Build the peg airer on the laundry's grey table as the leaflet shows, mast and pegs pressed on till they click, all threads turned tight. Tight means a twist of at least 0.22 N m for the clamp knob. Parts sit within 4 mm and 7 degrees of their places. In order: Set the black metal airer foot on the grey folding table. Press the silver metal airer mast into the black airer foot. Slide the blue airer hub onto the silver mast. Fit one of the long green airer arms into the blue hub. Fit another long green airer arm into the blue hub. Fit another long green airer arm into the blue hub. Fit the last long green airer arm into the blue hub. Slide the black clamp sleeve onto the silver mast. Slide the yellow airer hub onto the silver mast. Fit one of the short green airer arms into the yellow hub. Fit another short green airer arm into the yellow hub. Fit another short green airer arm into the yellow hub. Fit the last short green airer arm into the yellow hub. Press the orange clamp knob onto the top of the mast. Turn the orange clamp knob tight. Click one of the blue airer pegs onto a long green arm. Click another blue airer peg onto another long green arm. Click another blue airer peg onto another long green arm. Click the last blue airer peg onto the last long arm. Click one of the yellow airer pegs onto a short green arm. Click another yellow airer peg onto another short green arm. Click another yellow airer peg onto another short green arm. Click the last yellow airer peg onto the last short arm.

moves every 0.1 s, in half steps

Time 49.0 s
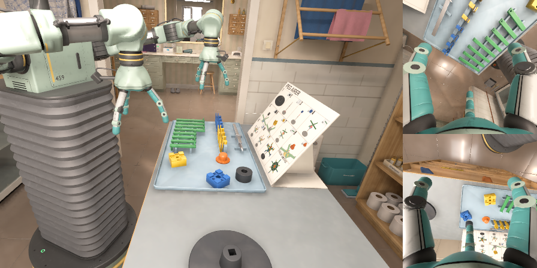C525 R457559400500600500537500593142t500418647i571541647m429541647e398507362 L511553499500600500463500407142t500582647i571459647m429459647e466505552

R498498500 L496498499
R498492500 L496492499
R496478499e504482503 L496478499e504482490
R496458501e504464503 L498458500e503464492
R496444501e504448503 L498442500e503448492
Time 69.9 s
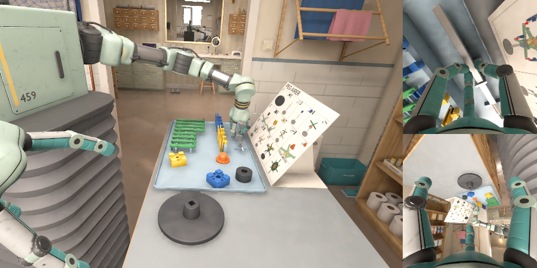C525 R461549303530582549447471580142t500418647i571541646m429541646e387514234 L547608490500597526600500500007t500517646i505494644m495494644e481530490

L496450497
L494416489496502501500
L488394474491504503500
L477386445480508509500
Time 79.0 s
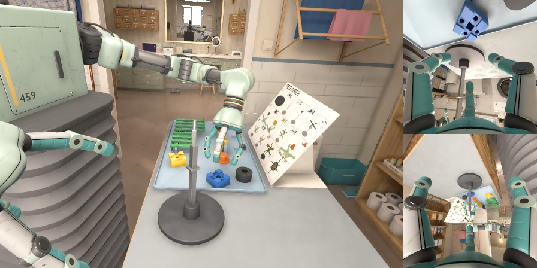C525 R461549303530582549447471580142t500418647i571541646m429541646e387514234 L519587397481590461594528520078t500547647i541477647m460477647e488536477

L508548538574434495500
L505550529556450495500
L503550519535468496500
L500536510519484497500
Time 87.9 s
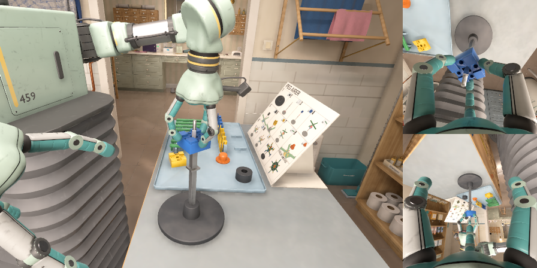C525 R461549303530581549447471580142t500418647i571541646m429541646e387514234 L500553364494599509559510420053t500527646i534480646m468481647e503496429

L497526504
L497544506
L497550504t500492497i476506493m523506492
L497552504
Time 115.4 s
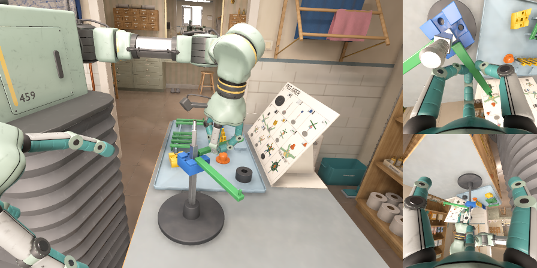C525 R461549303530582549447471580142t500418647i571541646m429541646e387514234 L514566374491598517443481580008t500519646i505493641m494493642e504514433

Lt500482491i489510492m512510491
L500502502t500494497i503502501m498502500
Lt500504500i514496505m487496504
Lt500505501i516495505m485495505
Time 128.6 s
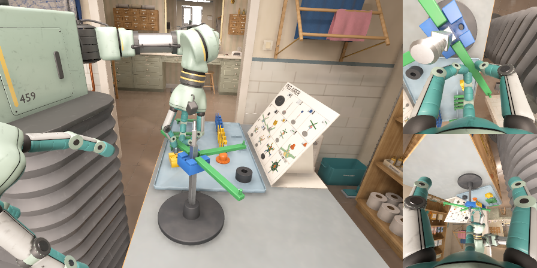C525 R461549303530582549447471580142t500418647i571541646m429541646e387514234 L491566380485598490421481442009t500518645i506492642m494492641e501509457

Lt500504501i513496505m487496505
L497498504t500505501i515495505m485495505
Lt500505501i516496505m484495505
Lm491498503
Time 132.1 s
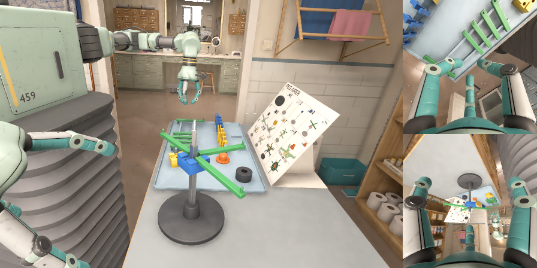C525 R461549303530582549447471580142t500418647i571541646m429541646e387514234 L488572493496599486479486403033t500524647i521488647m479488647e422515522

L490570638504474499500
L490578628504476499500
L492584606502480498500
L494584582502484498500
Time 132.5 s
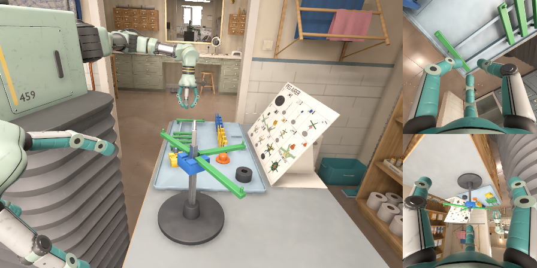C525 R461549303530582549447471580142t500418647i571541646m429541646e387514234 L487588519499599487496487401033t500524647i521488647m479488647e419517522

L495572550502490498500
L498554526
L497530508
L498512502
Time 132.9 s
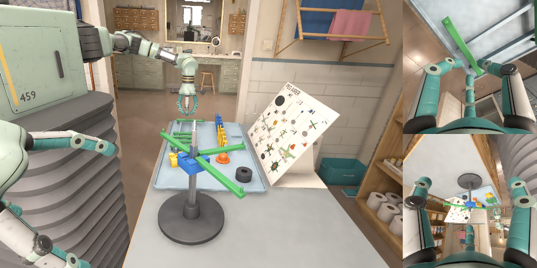C525 R461549304530582549447471580142t500418647i571541646m429541646e387514234 L487599526500599487500487401033t500524647i521488647m479488647e421517522

hold
hold
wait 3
L499496496
hold
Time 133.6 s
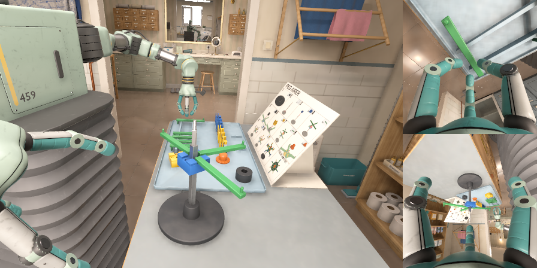C525 R461549303530582549447471580142t500418647i571541646m429541646e387514234 L487599526500599488500488401033t500524647i521488647m479488647e421517522

L497496495
hold
hold
hold
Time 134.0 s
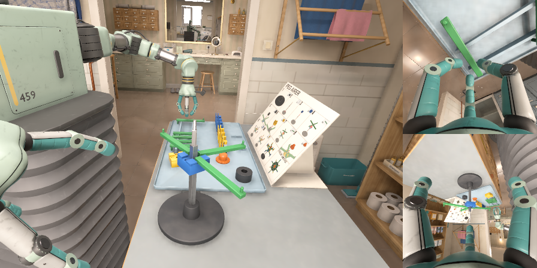C525 R461549303530582549447471580142t500418647i571541646m429541646e387514234 L487599525500599488500488401033t500524647i521488647m479488647e421517522

L498506498e506510499
L500516498
L500524498
L500528498t500499500m501500500
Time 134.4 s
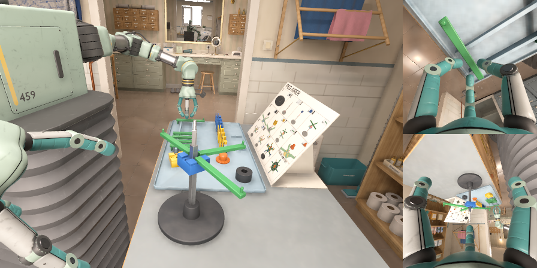C525 R461549303530582549447471580142t500418647i571541646m429541646e387514234 L487602525500599488500488401033t500524647i521488647m479488647e422519522

L498528498t500495498i494503498m506503498
L498524498t500496500i497502500m503502500
L498518500t500494498i493504497m507504497
L498512500t500487495i484509492m516509492
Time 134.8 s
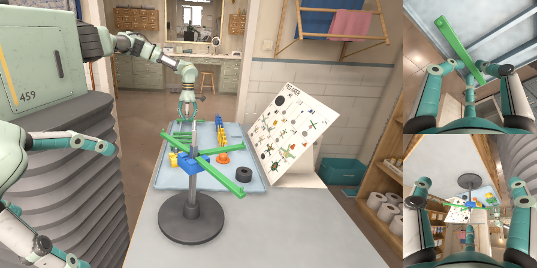C525 R461549303530582549447471580142t500418647i571541646m429541646e387514234 L488607525500599488500488401022t500520646i516490645m484490645e424519521

L498506500t500484493i481511489m519511489
Lt500487494i486509492m514509492
Lt500488495i493508496m507508496
Lt500487494i493508495m507508495
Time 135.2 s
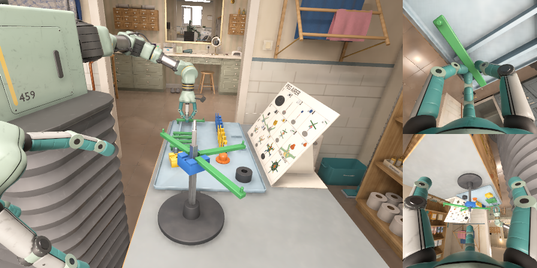C525 R461549303530582549447471580142t500418647i571541646m429541646e387514234 L488607525500599488500488401011t500518645i507492642m493492642e425519521

Lt500479489i484513488m516513488
Lt500476487i481515484m519515484
Li481516484m520516484
Lt500475486
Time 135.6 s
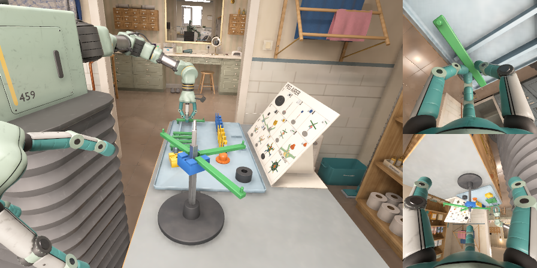C525 R461549303530582549447471580142t500418647i571541646m429541646e387514234 L488607525500599488500488401009t500518645i506492641m494492642e425519521

hold
hold
L498476500
L496448497
L496408485500506500500
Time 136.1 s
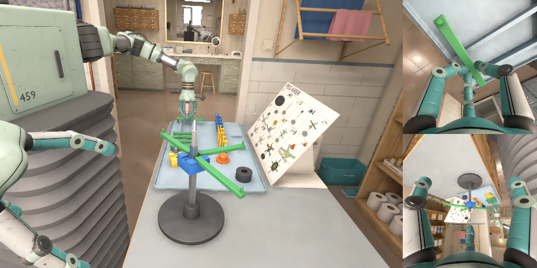C525 R461549303530582549447471580142t500418647i571541646m429541646e387514234 L488604525500599488500488401009t500518645i506492642m495492642e423518522

L497380469500512500500e471492503
L498366441500526500500
L499368413500536502500
L499378388500546502500
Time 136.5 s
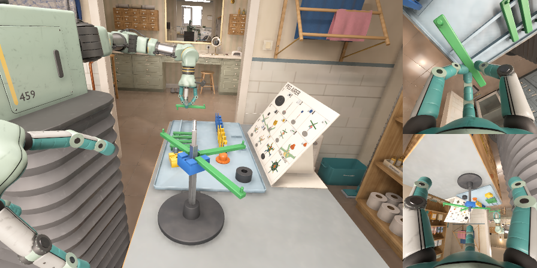C525 R461549304530582549447471580142t500418647i571541646m429541646e387513234 L487583516499599488488488402009t500518645i506492642m495492642e418516522

L500388374500552502500
L499398364500558502500e547488496
L500408358499560504500
L499414354497562504500
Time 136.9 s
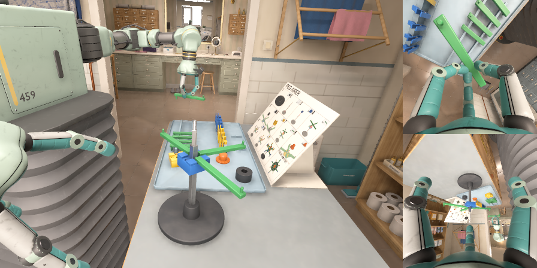C525 R461549303530582549447471580142t500418647i571541646m429541646e388514234 L487567497495599489461488409009t500518645i506492642m495492642e424513522

L500420350497562504500
L498426347497564504500
L498430345497564504500
L499434343497566504500e639474447
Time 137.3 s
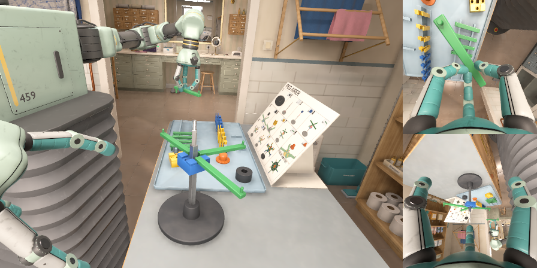C525 R461549303530582549447471580142t500418647i571541646m429541646e388514234 L487554471489599492430487430009t500518645i506492642m495492642e442511517

L499438343497566504500e646466432
L497442343500566502500e649458414
L497446341500566502500e648456398
L498450339498566502500
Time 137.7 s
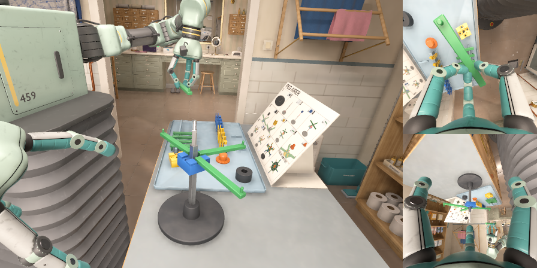C525 R461549303530582549447471580142t500418647i571541646m429541646e387514234 L487542440485599498407485467009t500518645i506492642m495492642e468504503

L498454339497568504500
L498460339497568504500
L498464337497568504500
L498472335498568502500
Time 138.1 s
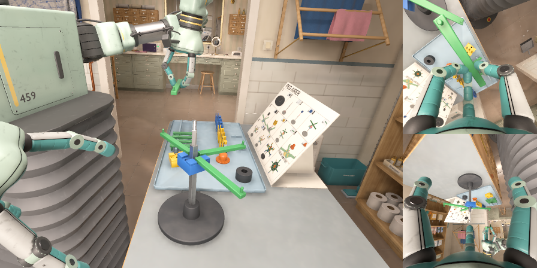C525 R461549303530582549447471580142t500418647i571541646m429541646e387514234 L487535412483599504402483507009t500518645i506492642m495492642e490496477

L496476335498570502500
L496484335498570502500e554466321
L496494337498570502500e537472322
L498510339498568502500e523482323
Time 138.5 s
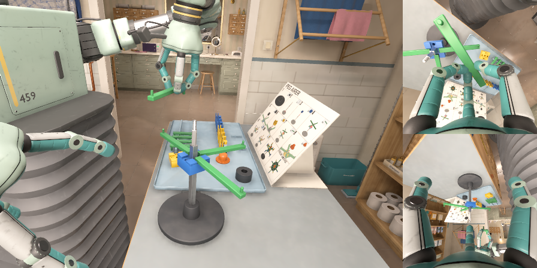C525 R461549303530582549447471580142t500418647i571541646m429541646e387514234 L487532387484598509411482543009t500518645i506492642m495492642e500489446

L499526343498566502500e509492333
L497554364498558502500
L498578392496548501500e499526388
L499598435496530499500
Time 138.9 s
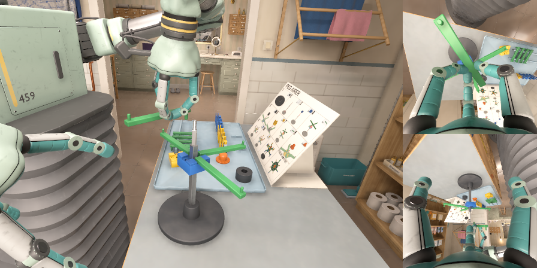C525 R461549303530581549447471580142t500418647i571541646m429541646e387514234 L486540358487598515437480575009t500518645i506492642m495492642e501489419

L499606469496516499500
L499594494
L498570502
L499538504
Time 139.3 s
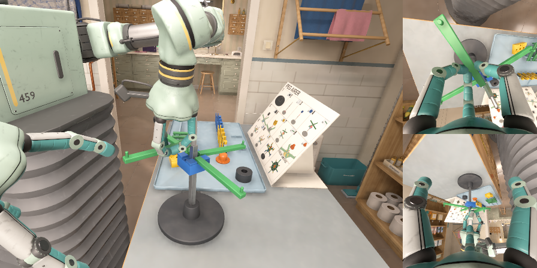C525 R461549303530582549447471580142t500418647i571541646m429541646e388514234 L486557354488598515442481580009t500518645i506492642m495492642e502499415

hold
hold
hold
L497498504
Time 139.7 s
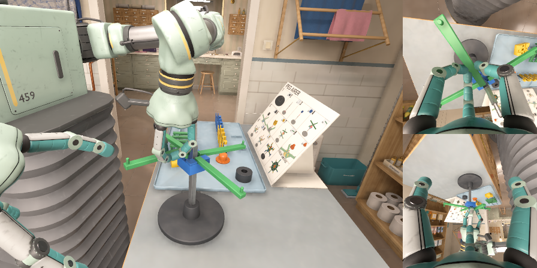C525 R461549303530581549447471580142t500418647i571541646m429541646e387514234 L486559354489598514442482579009t500518645i506492642m495492642e502500415

hold
hold
L497498506
L497498508
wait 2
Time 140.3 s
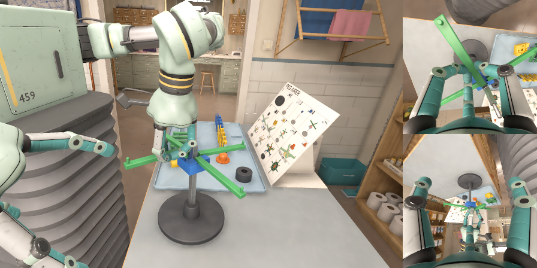C525 R461549303530581549447471580142t500418647i571541646m429541646e387514234 L486559354489598514442482579009t500518645i506492642m495492642e502500416

hold
L500502502502498500500
L500504502504496501500
L497508504
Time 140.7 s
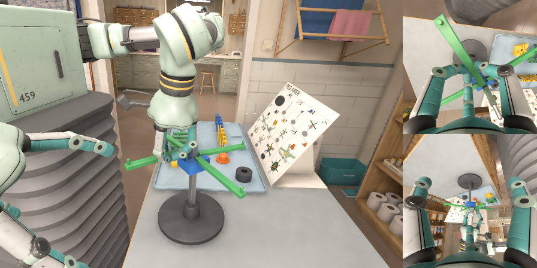C525 R461549303530582549447471580142t500418647i571541646m429541646e387514234 L486560354488598515441481578009t500518645i506492642m495492642e502501415

L497510504
L499514504
L499514504
L499510504
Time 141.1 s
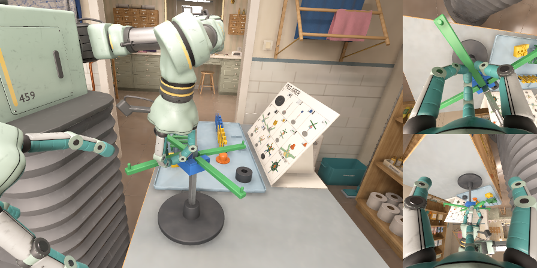C525 R461549303530582549447471580142t500418647i571541646m429541646e387514234 L486563354488598516441480578009t500518645i506492642m495492642e502502415

hold
hold
hold
L497504504
L497512504
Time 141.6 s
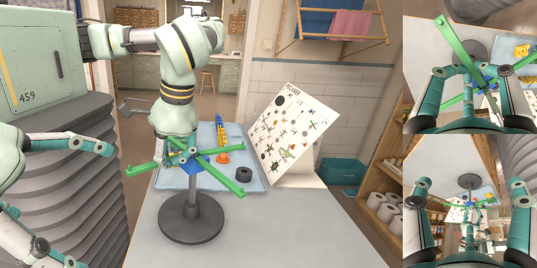C525 R461549303530581549447471580142t500418647i571541646m429541646e387514234 L486563354488598516441480578009t500518645i506492642m495492642e503503415

L499514504
L500512502t500481490i485512488m514512488
Lt500493498i495504497m505505497
Lt500501500i501500500m499500500
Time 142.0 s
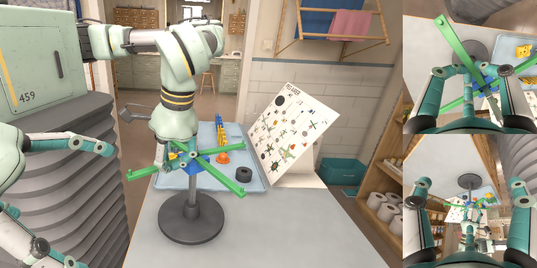C525 R461549303530581549447471580142t500418647i571541646m429541646e387514234 L487566354488598516441480578010t500519646i507492642m494492642e503504415

Lt500502500i502499500m498499500
Lt500503499i502499500m497498500
Li502499500m498499500
hold
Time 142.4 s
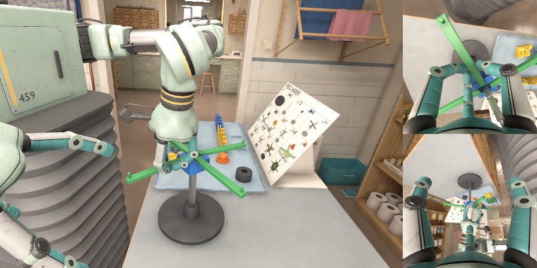C525 R461549303530582549447471580142t500418647i571541646m429541646e387514234 L487566354488598516441480578016t500522646i509490642m492490642e503505415

Li502499500m498499500
Lt500503501i509497503m490497503
L494498501t500505501i512497503m488497503
L490498498i511497504m488497504
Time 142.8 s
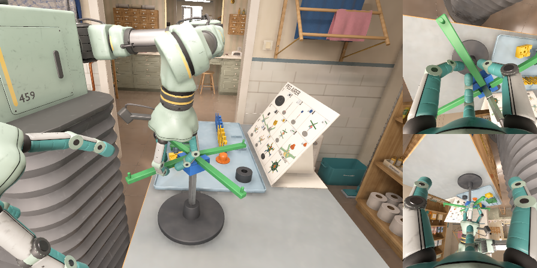C525 R461549303530581549447471580142t500418647i571541646m429541646e387514234 L486566354488598516441480578029t500525646i517488645m483488645e503505415

Li508498502m492498502
L494496499
hold
Lm498500500
hold
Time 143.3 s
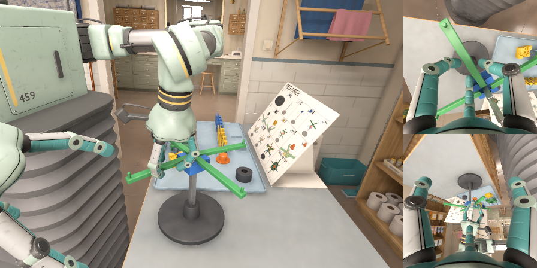C525 R461549303530582549447471580142t500418647i571541646m429541646e387514234 L486566354488598516441480578038t500527646i523486646m476486646e503505414

hold
L500478500
L505460497500496500500
L521448496504478501500e495474491
L541452497508456501500t500505500i505498500m496498500
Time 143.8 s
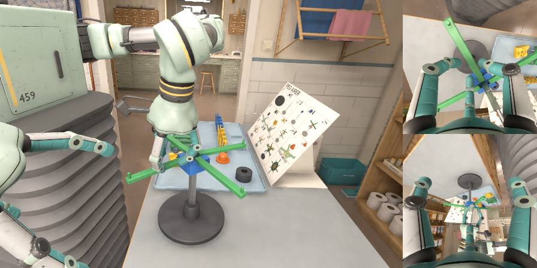C525 R461549303530582549447471580142t500418647i571541646m429541646e387514234 L486562353488598516440480577038t500527646i523486646m476486646e502501414

L563460501514426500500t500513500i512493500m489493500
L578468505518402501500t500514500i512493500m488493500
L585474513520386501500
L584480519522380502500e502510502
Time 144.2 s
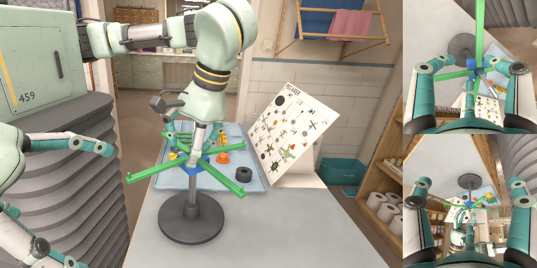C525 R461549303530582549447471580142t500418647i571541646m429541646e387514234 L499555353478596516409473532064t500540646i534480646m465480646e502499414

L579486524522378500500i502499500
L574490527522378500500
L569492532522378500500
L565494536522378500500
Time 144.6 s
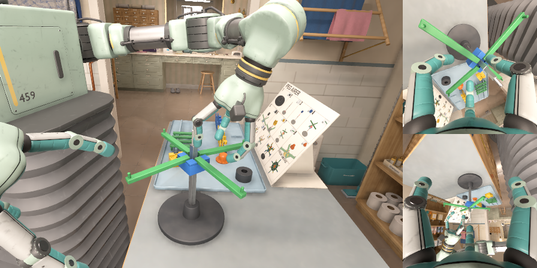C525 R461549303530582549447471580142t500418647i571541646m429541646e387513234 L513553357467594508413474459067t500542646i536479646m464479646e503501416

L562496539522378502500
L560498543522378502500e506530536
L555500546522376502500e507534542
L550502549522376500500e505534552
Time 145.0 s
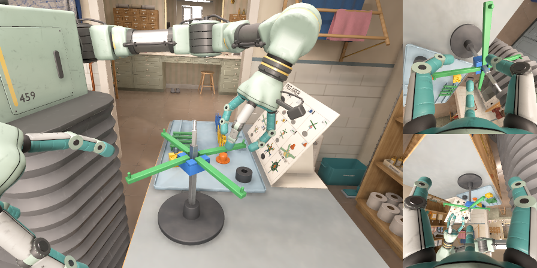C525 R461549303530582549447471580142t500418647i571541646m429541646e387514234 L523553362465593497457481412067t500542646i536479646m464479646e504506423

L546502553524378500500e503536551
L541504554524378502500e501532555
L537508557522378502500e500534559
Re506504503 L536508561522376502500e498534560
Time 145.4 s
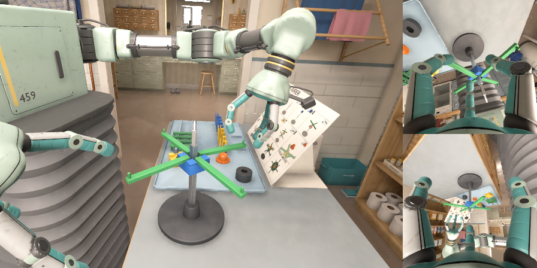C525 R461549303530581549447471580142t500418647i571541646m429541646e387513234 L531554370470595486529495404067t500542646i536479646m464479646e504511434

L531510564522376502500e494540560
L529512566522376502500
L525514567522376502500
L522518571524378502500
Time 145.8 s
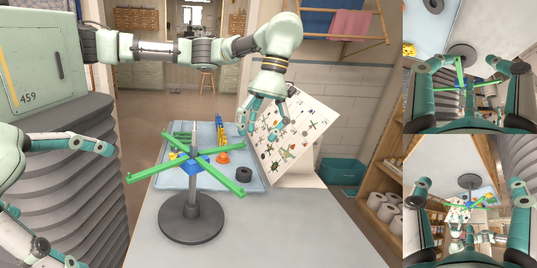C525 R461549303530581549447471580142t500418647i571541646m429541646e387514234 L538557382484597481590506458068t500542646i536479646m464479646e503518445

L520522574524378502500
L515526578524376502500e488516547
L510534581522376502500e485512552
L508542585522378500500e483508554
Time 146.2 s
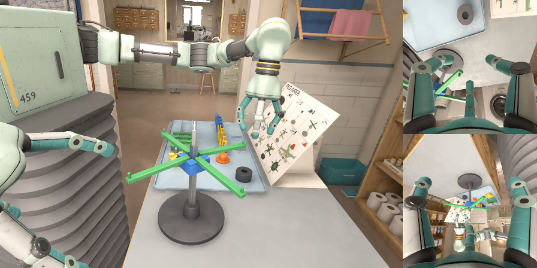C525 R461549303530581549447471580142t500418647i571541646m429541646e387514234 L542561395495599488595508531068t500542646i536479646m464479646e501522454

L501560587522382502500e481514551
L498576583520392501500e480530543
L495598562514422500500e483548527
L496616536508454499500e486558512
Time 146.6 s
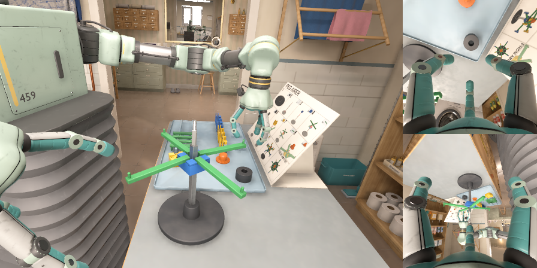C525 R461549303530582549447471580142t500418647i571541646m429541646e387514234 L543574409500600498557502582068t500542646i536479646m464479646e497526463

L495624515
L497618506
L496596501500498500500
L496570501
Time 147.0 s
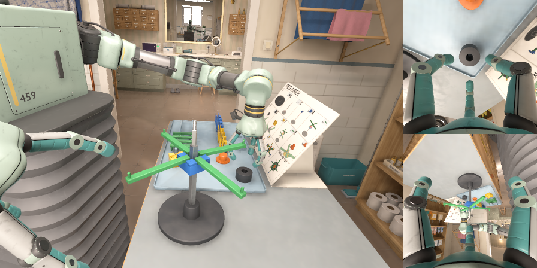C525 R461549303530582549447471580142t500418647i571541646m429541646e387514234 L543593411499600500550500587068t500542646i536479646m464479646e495537463

L498538502
hold
hold
hold
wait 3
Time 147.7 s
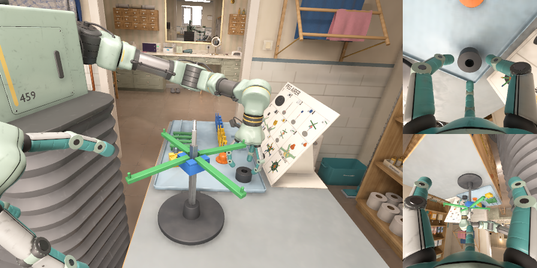C525 R461549303530582549447471580142t500418647i571541646m429541646e387514234 L543600411500600500549500587068t500542646i536479646m464479646e494540463

L496496499
hold
hold
hold
L500508502
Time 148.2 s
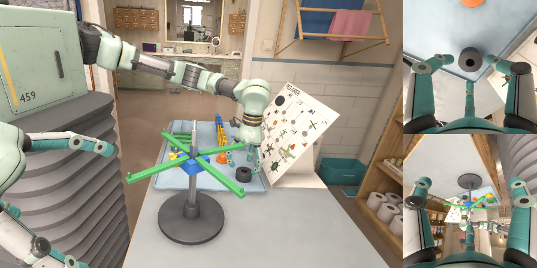C525 R461549303530582549447471580142t500418647i571541646m429541646e387514234 L542600411500600500549500587068t500542646i536479646m464479646e494540463

L500518500
L500530502
L498534502
L498532502
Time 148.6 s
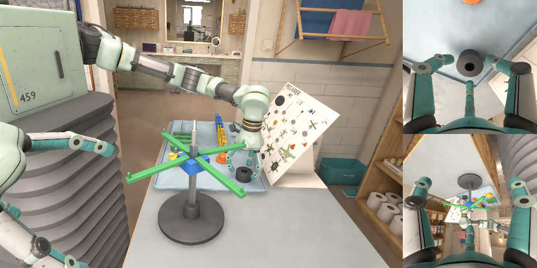C525 R461549303530582549447471580142t500418647i571541646m429541646e387514234 L543605411499600500549500587068t500542646i536479646m464479646e494542462

L498526502
L498516502
hold
hold
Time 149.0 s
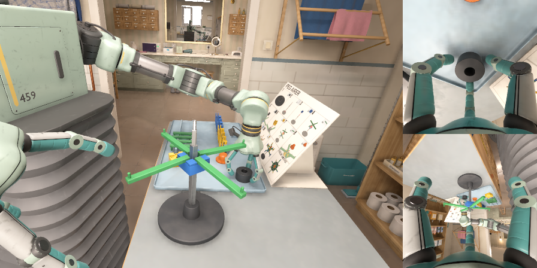C525 R461549303530582549447471580142t500418647i571541646m429541646e387514234 L543608411500600500549500587068t500542646i536479646m464479646e493545461

Lt500496500i497502500m503502500
Lt500495500i496502500m504502500
Li496502500
Lt500495500i496502500m504502500
Lt500495500i496502500m504502500
